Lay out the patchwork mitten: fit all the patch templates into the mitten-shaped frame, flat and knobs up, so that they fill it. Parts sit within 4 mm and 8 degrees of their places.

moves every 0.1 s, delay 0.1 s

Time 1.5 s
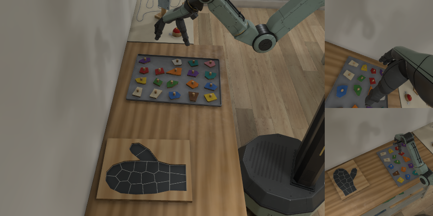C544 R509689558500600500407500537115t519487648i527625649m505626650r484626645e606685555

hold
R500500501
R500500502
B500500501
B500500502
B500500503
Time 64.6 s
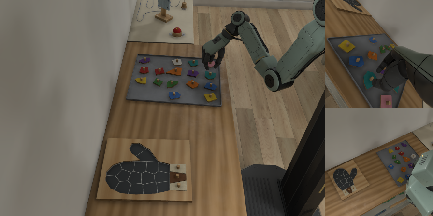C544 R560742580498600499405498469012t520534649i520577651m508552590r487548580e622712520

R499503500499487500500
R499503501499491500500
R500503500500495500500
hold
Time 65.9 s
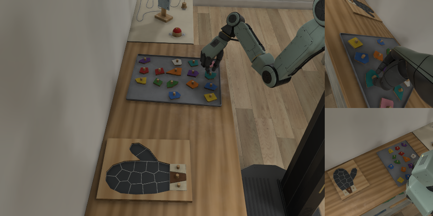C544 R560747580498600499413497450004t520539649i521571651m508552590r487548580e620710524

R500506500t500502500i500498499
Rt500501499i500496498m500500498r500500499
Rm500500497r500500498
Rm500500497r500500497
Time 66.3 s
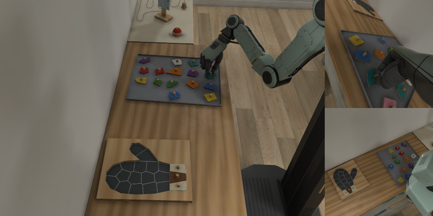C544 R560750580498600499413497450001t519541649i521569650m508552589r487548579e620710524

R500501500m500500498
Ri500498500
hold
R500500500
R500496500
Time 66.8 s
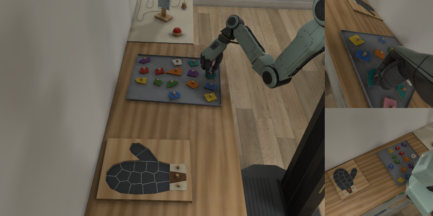C544 R560750580498600499413498450001t519540648i522568650m508553586r487548577e620710524

R500491499
R498485497500501501500
R495482493500503500500
R488484482500508500500
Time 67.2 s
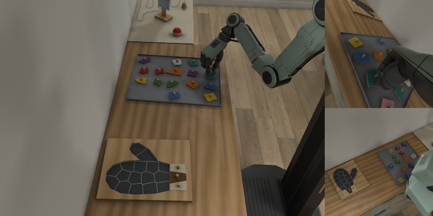C544 R560746579497600499413497451001t519540648i522568650m508553586r487548577e620710524

R481488471500514500500
R474493461500519500500
R470498454500522500500
R469500452500522501500
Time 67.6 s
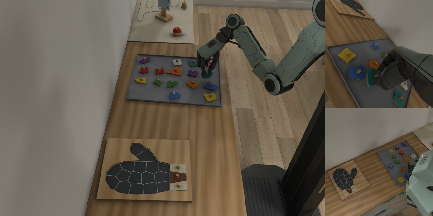C544 R552741568498600499405498469001t519540648i522568650m508553586r487548577e621713513

R469500454500521501500
R472500457500520501500
R474500460500519502500
R474500462500518502500
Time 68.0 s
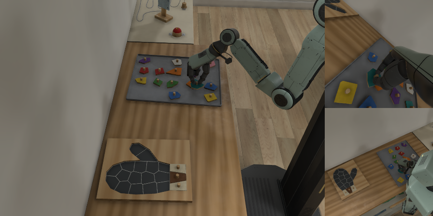C544 R538741548499600500400499501001t519540648i522568650m508553586r487548577e627716498

R475500462500518501500
R475500463500518501500t501503500m500500499r500501499
R475500463500517501500
R475500463500517501500
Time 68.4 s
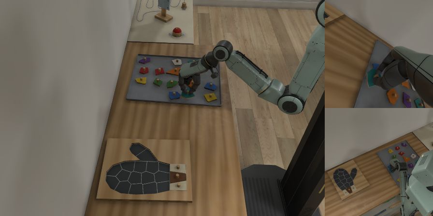C544 R526741531498600501404498529001t519540649i522568650m508553586r487549576e630717492

R476500463499517501500
R475500462499518501500
R473500460500519500500
R471500457500520500500
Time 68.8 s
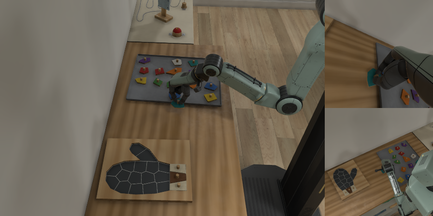C544 R515741515497600502416497554001t520540649i522568650m508553585r487549576e624716491

R468500454499522500500
R467500452499522500500
R468499452499522500500
R470499454500522500500
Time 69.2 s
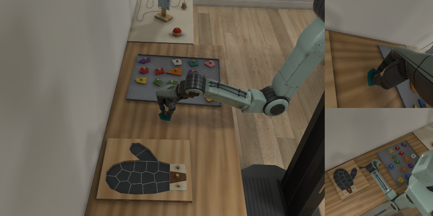C544 R501741495498600502438497578001t520540649i522568650m508553585r487549576e605712485

R473499460500519500500
R475499464499517500500
R478499468499516500500
R481500471499514500500
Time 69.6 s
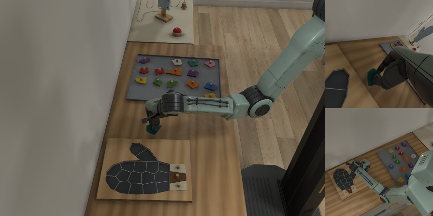C544 R488741477499600503465497594001t520540649i522568650m508553585r487549576e584702474

R482501473499512500500
R483501475500511500500
R486503479500509501500
R488505482499508501500
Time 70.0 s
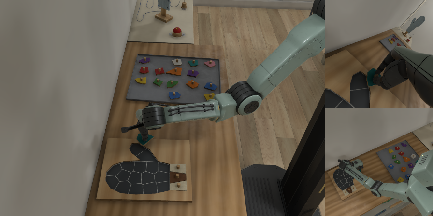C544 R480741465500600503485497599001t520540649i522568650m508553585r487549576e569689464

R490506485499507500500
R493506490499505500500
R496506494500503500500
R499505498500501500500
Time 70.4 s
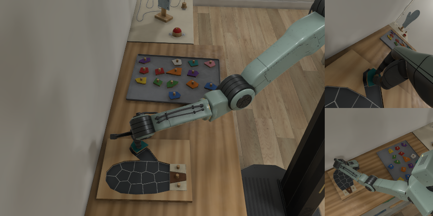C544 R475744458499600503495497600001t520540649i522568650m508553585r487549576e561677459

hold
R500502501
hold
R500500500
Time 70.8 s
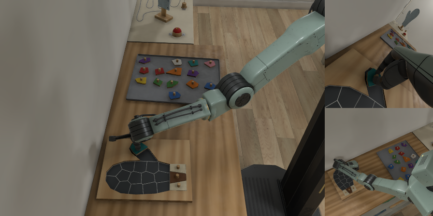C544 R475746458499600503496497600001t520540649i522568650m508553585r487549576e559676458

hold
hold
R499500502498499503500
R499500504495498505500
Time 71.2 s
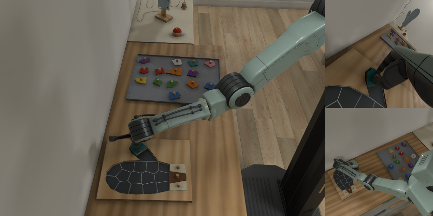C544 R475746458499600503496497600001t520540649i522568650m508553585r487549576e559676458

R500500505495498506500
R500500504496498505500
R500503502498499503500
R499505501
